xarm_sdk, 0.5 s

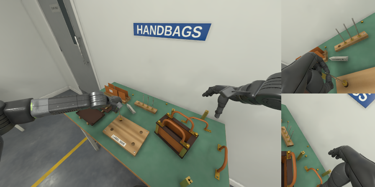R 423 -307 1104, 17 0 -98, 98 0 17, 96, tips 15 -12 123, 21 106 124, 4 106 125, -13 107 122, -28 104 102. L 526 172 936, 10 -3 -99, -96 26 -10, 0, tips 18 -36 106, 19 -53 108, 6 -45 62, -11 -43 56, -22 -41 51. Base. Camera 95 3 1409, 79 4 -61, 4 -100 0
right.set_servo_cartesian([422.8, -306.8, 1103.9, 170.0, -0.1, 90.1])
right.set_gripper_position(850)
right.move_thumb(15.0, -12.0, 123.1)
right.move_index(21.1, 105.6, 124.2)
right.move_middle(3.9, 106.3, 125.3)
right.move_ring(-12.5, 106.7, 121.6)
right.move_little(-28.1, 104.4, 102.2)
left.set_servo_cartesian([526.1, 172.3, 936.4, -174.1, -0.1, -105.0])
left.set_gripper_position(0)
left.move_thumb(17.7, -36.5, 106.3)
left.move_index(18.9, -52.7, 108.2)
left.move_middle(6.5, -44.9, 62.3)
left.move_ring(-10.5, -42.7, 56.3)
left.move_little(-22.1, -41.5, 50.9)
base.move(0.0, 0.0, 0.0)

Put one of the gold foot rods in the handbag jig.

right.set_servo_cartesian([422.3, -306.3, 1103.9, 170.1, -0.1, 90.1])
left.set_servo_cartesian([524.8, 173.5, 932.3, -174.2, -0.1, -105.0])
left.set_gripper_position(3)
left.move_thumb(18.1, -40.9, 104.1)
left.move_index(20.3, -48.3, 106.0)
left.move_middle(6.4, -44.9, 62.3)
left.move_ring(-10.3, -42.6, 56.3)
left.move_little(-21.7, -41.4, 50.8)
